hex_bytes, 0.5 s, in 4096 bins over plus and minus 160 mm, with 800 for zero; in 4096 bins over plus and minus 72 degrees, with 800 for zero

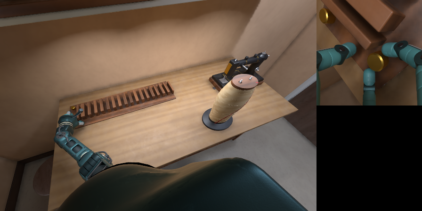R -534 714 397, -32 79 53, 29 61 -73, 41, tips 0 -29 152, 25 14 152, -25 14 153. Base. Head -36 54. Camera 747, 0 81 59, 100 0 0

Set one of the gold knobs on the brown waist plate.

8057F5805800800800CE380085A8007B87D080585E7CA800800800800800800
